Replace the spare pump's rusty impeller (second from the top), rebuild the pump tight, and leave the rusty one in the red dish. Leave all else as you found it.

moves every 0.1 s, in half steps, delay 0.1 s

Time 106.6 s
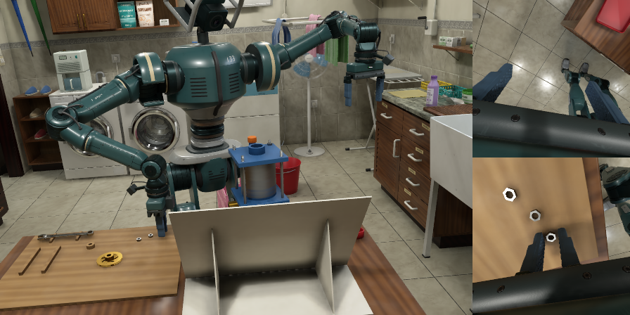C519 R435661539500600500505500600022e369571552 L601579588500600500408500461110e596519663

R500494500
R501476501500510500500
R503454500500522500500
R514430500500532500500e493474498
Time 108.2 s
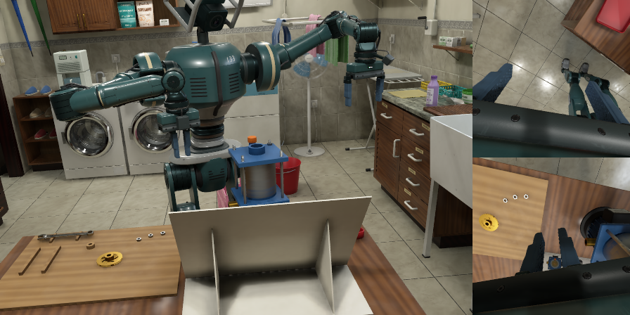C519 R458597540500600499591500541022e382555539 L601579588500600500408500461110e596519663

R566428503503554500500e573452469
R581446503501556501500e584444472
R592466503500556500500e594456476
R600484503500554500500e598472481
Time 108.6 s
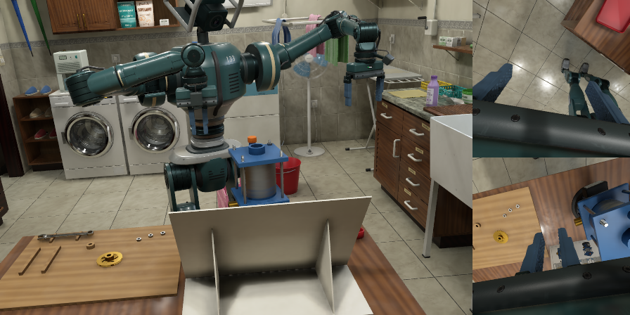C519 R473582540500600500600500501022e398544533 L601579588500600500408500461110e596519663

R603498503501550499500
R603506503500548497500
R603506503499546499500
R602506505500546500500
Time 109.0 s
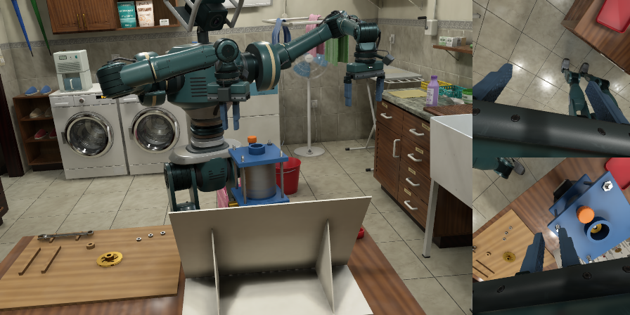C519 R496582541500600500593500464022e420540530 L601579588500600500408500461110e596519663

R599506505501546499500
R585506502500540497500
R566506500499532499500
R541510499499526499500
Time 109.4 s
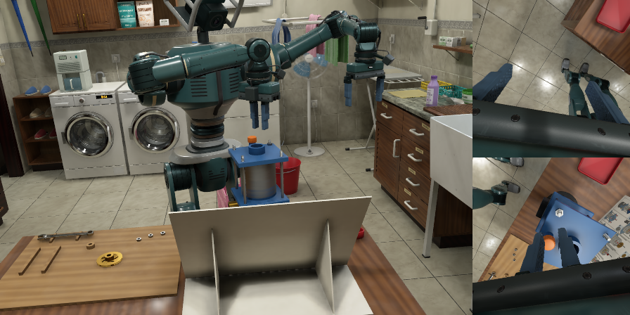C519 R516583542499600500577501437022e440538533 L601579588500600500408500461110e596519663

R520516500499520499500
R506526500500514500500
R500530500500510500500
R500520500
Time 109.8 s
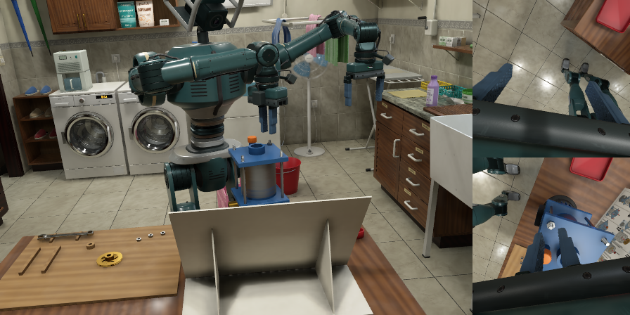C519 R520587542499600500568500427022e446539534 L601579588500600500408500461110e596519663

hold
R500500500
hold
R500502500500500500496
R500512500
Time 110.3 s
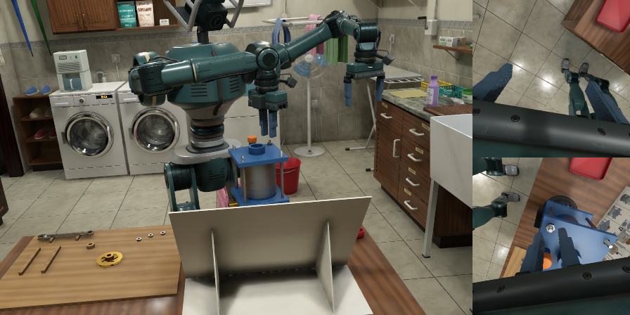C519 R520589542500600500567500426022e446540534 L601579588500600500408499461110e596519663

R500524500
R500528500501498499500
R500524500
R500514500
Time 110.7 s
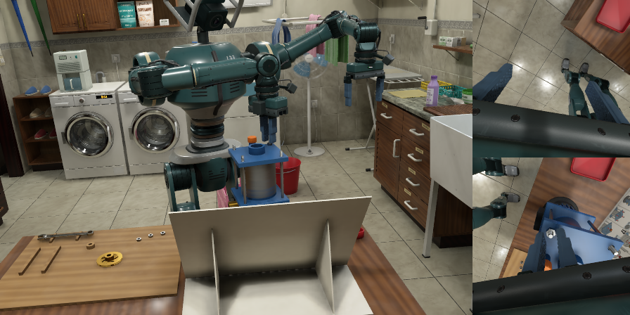C519 R520594542500600500568500426018e445543534 L601579588500600500408499461110e596519663

hold
hold
hold
R500500500500500500482
hold
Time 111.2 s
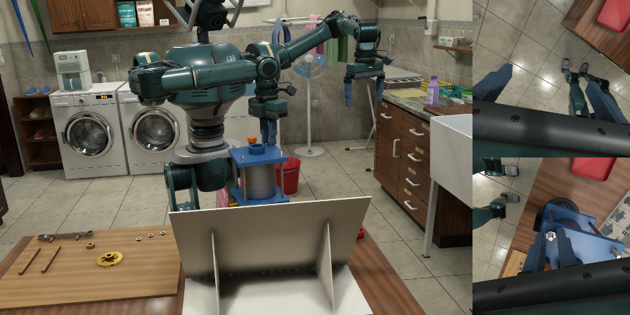C519 R520595542500600500568500426018e445544533 L601579588500600500408499461110e596519663

hold
hold
R500500500500488500500
R500500500500464500500
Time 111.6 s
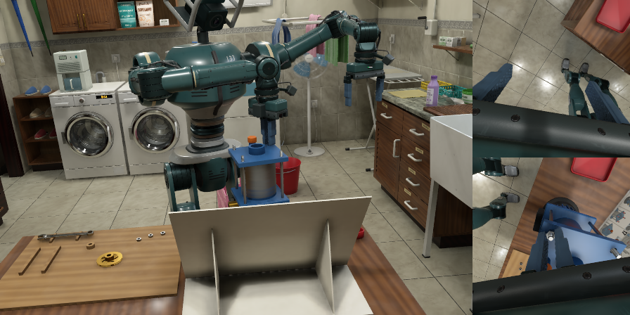C519 R520595542500600500568500427012e445544533 L601579588500600500408499461110e596519663

R500500500500438500500
R500500500500414500500
R499500501500400500500
R499500501499394499500
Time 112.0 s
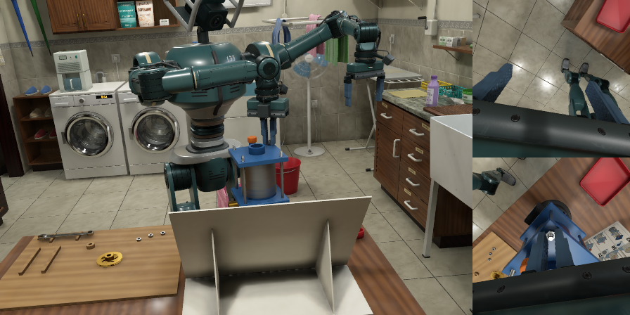C519 R520595542500600500596500471012e445544533 L601579588500600500408499461110e596519663

R499498501499396499500
R496498501500394500500
R496498501500396500500
R496498501500396500500
